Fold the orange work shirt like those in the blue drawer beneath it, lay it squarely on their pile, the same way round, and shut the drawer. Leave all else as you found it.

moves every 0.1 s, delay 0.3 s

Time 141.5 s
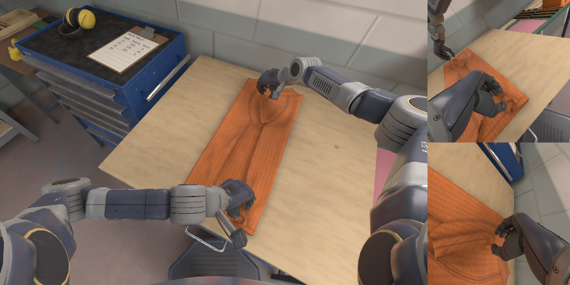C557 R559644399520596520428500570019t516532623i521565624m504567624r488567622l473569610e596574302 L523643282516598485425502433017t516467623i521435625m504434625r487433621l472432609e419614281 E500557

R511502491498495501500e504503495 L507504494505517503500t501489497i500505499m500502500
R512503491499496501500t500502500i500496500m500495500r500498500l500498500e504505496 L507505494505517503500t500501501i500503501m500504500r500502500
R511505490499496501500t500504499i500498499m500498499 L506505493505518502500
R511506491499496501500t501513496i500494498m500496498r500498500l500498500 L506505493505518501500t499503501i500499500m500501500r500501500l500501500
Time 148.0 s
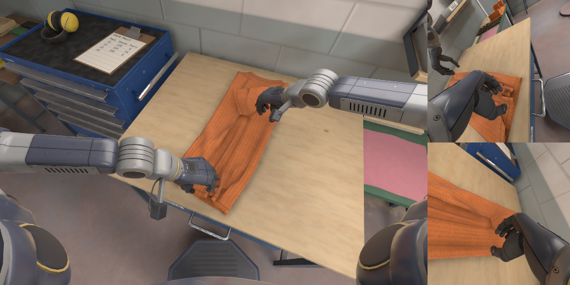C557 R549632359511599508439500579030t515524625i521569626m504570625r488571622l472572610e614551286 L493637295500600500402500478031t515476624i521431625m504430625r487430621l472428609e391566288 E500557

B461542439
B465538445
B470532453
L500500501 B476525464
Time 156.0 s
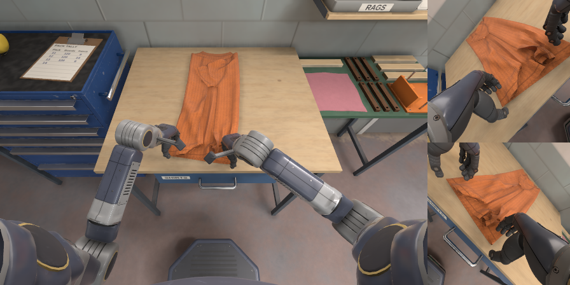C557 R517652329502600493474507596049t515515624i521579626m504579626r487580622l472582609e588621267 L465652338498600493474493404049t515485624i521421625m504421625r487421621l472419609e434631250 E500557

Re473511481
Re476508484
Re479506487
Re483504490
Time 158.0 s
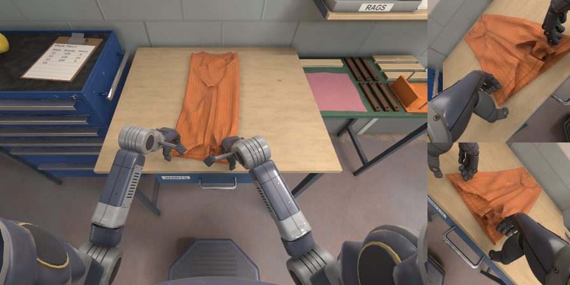C557 R516657329502600493475507596049t515515624i521579626m504579626r487580622l472582609e559633245 L465657338498600493474493404049t515485624i521421625m504421625r487421621l472419609e436632248 E500557

Li500499500
hold
Li499499501
Rm500501500
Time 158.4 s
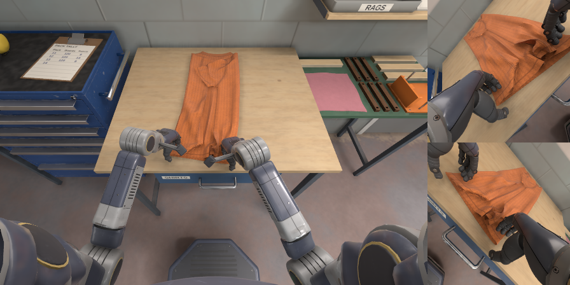C557 R516658330502600494475506597049t515515624i521579626m504579625r487580622l472582609e559633245 L465658338498600494474494404049t515485624i521421625m504421625r487421621l472419609e437632247 E500557

Le506501500
Li500498500e510502499
Ri499501499 Le509501499
Le508501499
hold
R503501497 L501501496i500497500
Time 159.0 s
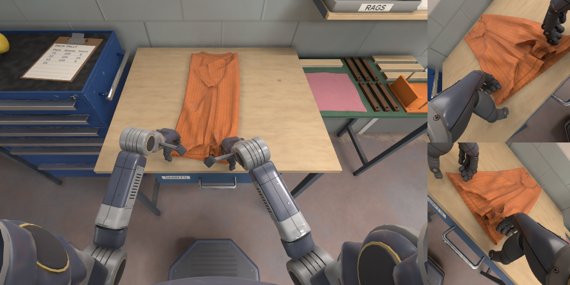C557 R516658330502600494475506597049t515515624i521579626m504579625r487580622l472582609e559633245 L465658339498600494474494404049t515485624i521422626m504421625r487421621l472419609e440632247 E500557

R505501496i500500501 L503501493
R508501495 L505501491
R510501494 L506501489
R511501493i500499500 L507501487
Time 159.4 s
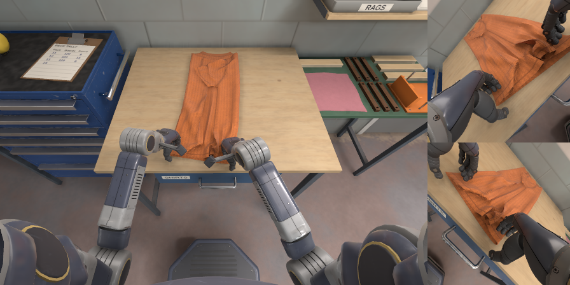C557 R517658329502600494474506596050t515515624i520580625m504579625r487580622l472582609e559633244 L465658338498600494474494404049t515485624i521421625m504421625r487421621l472419609e442633246 E500557

R511501492 L507501487i501502500
R512502492i500498500 L507502486
R513501492 L507502485
R513501491 L507501485i501503501
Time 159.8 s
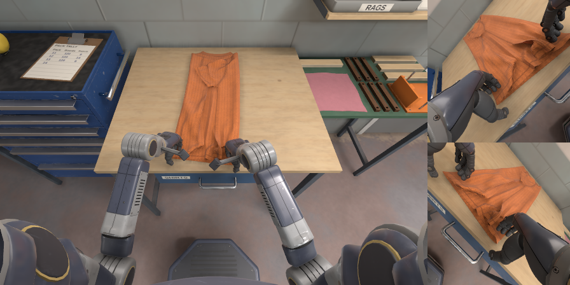C557 R520658327502600494474506596051t515515624i521580625m504580625r487580622l472582609e558633240 L468658334498600494474494404050t515485624i520418625m504421625r487421621l472419609e446633242 E500557

R512502491501500500500i500498500m500499500 L508502485500500500500
R512503492503500501500 L508503485503500499500
R512503491505500501500 L507504485505500498500i500503500e523494471
R512503491506500501500i500498500 L507504485506500498500
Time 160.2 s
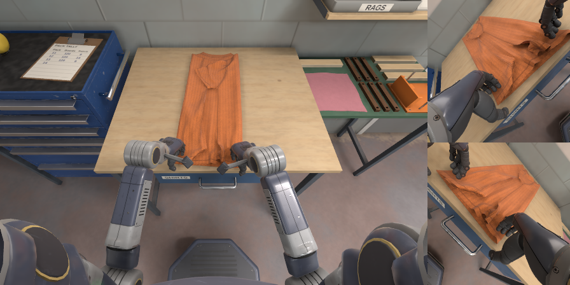C557 R525658324501600494474506596050t515515624i521580625m504580625r487580622l472582609e556633234 L470658329498600494474494404050t515485624i521419625m504421625r487421621l472419609e451633236 E500557

R511504492506500502500 L506504486506501499500i500504499
R509504493506500502500 L505504489506501499500
R507503494506501501500m501499500 L504504490505500498500
R505503496i500499500 L502503493503500499500
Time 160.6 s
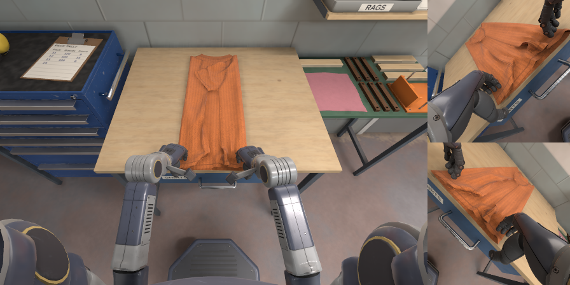C557 R530659322500600502474498597050t515515624i521579625m504580625r487580622l472582609e551630223 L474659323501600502474502403050t515485624i521420626m504421625r487421621l472419609e461630224 E500557

R503502498501500500500
Rm500498500 Li500503500
hold
hold
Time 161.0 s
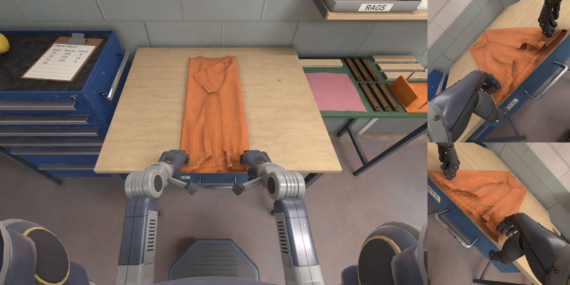C557 R533660320497599510475489596050t515515624i521579625m505580625r487580622l472582609e547627215 L475660320503599510474511404049t515485624i521421625m504421625r487421621l472419609e467626215 E500557

R500503496504500501500m499499500 L501503496505500499500
R501504494510500503500 L500504494510500497500e505488477
R501505492512500503500i499500500 L500505492511500497500e497488475
R500505493512500503500 L500505493511500497500e490489477
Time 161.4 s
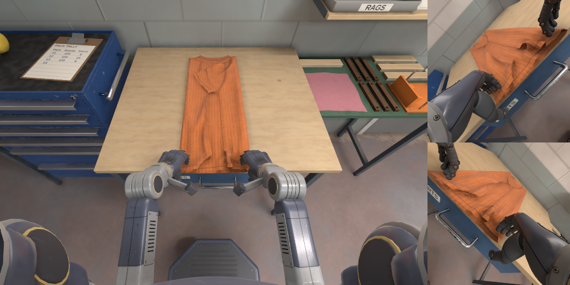C557 R533660320497599511474489596049t515515624i521579625m505579625r487580622l472582609e547627215 L475660320503599511474511404049t515485624i521421625m504421625r487421621l472419609e467626215 E500557

R500505494511500503500 L500505494512500497500e487490479
R500505495511501503500 L499505494512500497500
R500505495512500503500 L499505494511500497500i500502500
R501505494512500503500 L500505495511500497500
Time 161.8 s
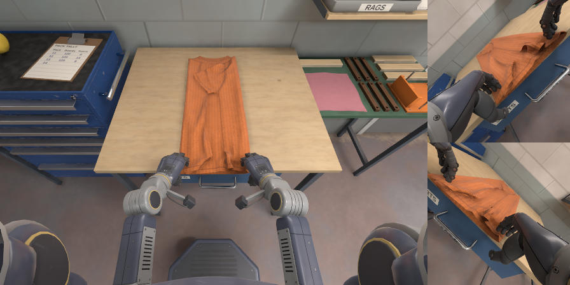C557 R533661318493596527475472593049t515515624i521579625m504579625r487580622l472582609e545622204 L475661319507596527475528407049t515485624i521421625m504421625r487421621l472419609e466621205 E500557

R501506494511500503500 L500505495512500497500i500501500
R500506495511500503500 L499505495512500497500
R500505496511501503500i501499500 L499505496511500497500
R501505497511501503500m501499500 L499505497511500497500
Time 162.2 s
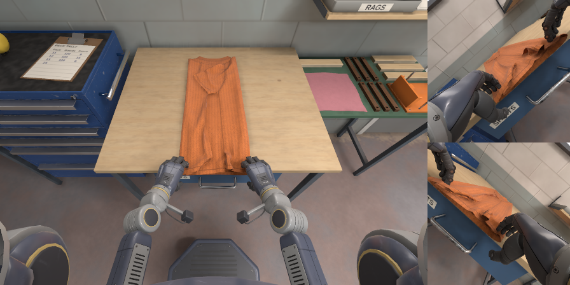C557 R533662317488589544477455586050t515515624i520579625m504579625r487580622l472582609e555618197 L475663317512589544477545414049t515485624i521421625m504420625r487421621l472419609e456618197 E500557

R501506497512500503500 L500505497511500497500e458497516
R500506497512500503500 L501505497511500497500e473499515
R500505497512500503500i500498500 L502505497512500497500e480501516
R499505498512500503500 L502505498512500497500e486504516
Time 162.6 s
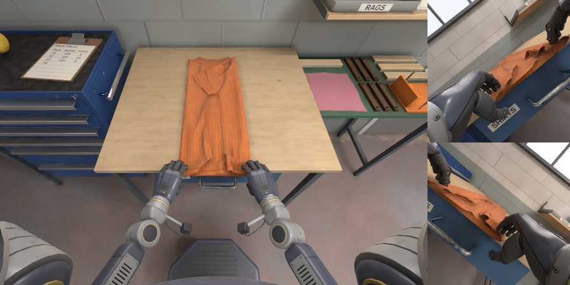C557 R533664316485580559480439577050t515515624i521580625m504579625r487580622l472582609e575615199 L475664316516579559479561423050t515485624i521420625m504420625r487421621l472419609e429616200 E500557

R499505500512500503500 L502504499512500497500i499503500
R499505501511500503500i499497500 L502504500511500497500
R499503500507500502500 L502503500507501498500
R499502500 L502501500503501499500i500503500
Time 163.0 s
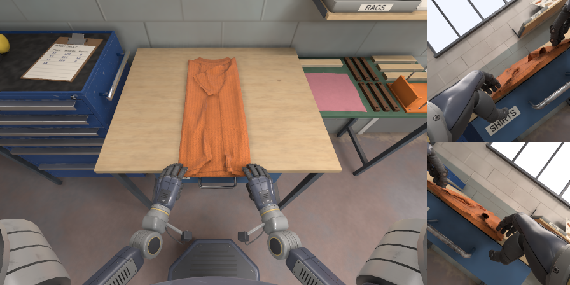C557 R533665316481566572483425564050t515515624i521580626m504580626r487580622l472582609e586616206 L475666316519567572483575436050t515485624i521420625m504420625r487421621l472419609e419616207 E500557

R499501500
R499501500500499500500m499498499
hold
Ri500497499 Li501503500
